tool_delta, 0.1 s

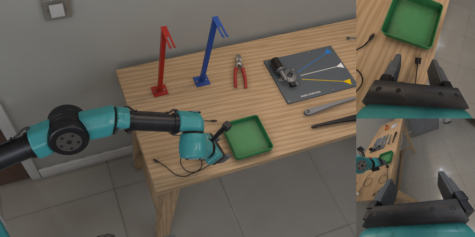R 81 1055 211, 85 37 38, 36 13 -92, 94. L 246 1197 607, 59 73 34, 47 2 -88, 62. Camera 1267, 7 85 52, 100 -8 0

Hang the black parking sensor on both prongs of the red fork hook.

R500500500500500500500 L506507512500498496500
